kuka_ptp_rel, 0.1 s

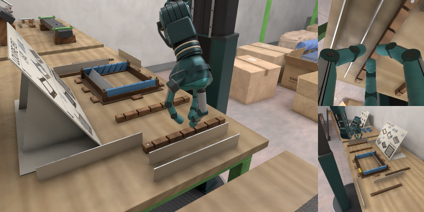R joints -37 2 109 23 -77 147, 347 254 80, 0 2 -100, -31 -95 -2, 21, tips 0 -19 152, 16 10 152, -16 9 152. Torso joints 812. Base. Camera 794 558 399, -66 -59 -47, -67 74 1

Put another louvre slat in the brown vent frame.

PTP_REL {A1 -0.33, A2 0.45, A3 -1.66, A4 0.14, A5 0.65, A6 -0.53}
GRIP(20.8)
